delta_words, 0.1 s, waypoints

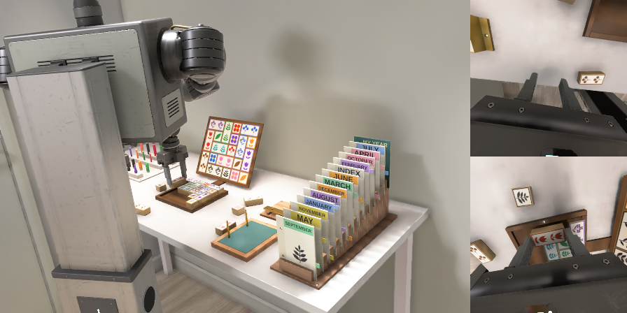R -288 596 1499, 2 100 -2, 69 0 72, 62. L -479 570 1432, 0 100 0, 64 0 -76, 44. Base. Camera 1452, -4 33 94, 99 11 0

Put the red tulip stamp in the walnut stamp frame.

R right 2 down 20 near 3 close 8 L right 0 B499500500
